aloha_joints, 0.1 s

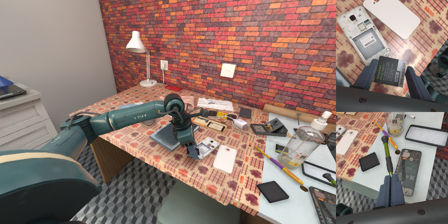R joints 63 77 -62 131 -110 53 24, 452 -221 123, 58 39 -71, 55 -84 -1, 1. L joints 60 53 -57 108 -99 80 -12, 479 190 59, 19 -35 -92, -86 -50 1, 54. Torso joints 253. Base. Head 35 30. Camera 103 52 455, 71 49 -51, 57 -82 0
[1.041, 0.931, -0.987, 1.883, -1.728, 1.393, -0.206, 0.49, 1.103, 1.343, -1.087, 2.284, -1.916, 0.926, 0.420, 0.01, 0.253, 0.000, 0.000, 0.000, 0.611, 0.532]

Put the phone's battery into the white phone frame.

[1.042, 0.907, -0.969, 1.768, -1.587, 1.415, -0.553, 0.46, 1.103, 1.343, -1.088, 2.284, -1.916, 0.925, 0.420, 0.00, 0.253, 0.000, 0.000, 0.000, 0.610, 0.532]
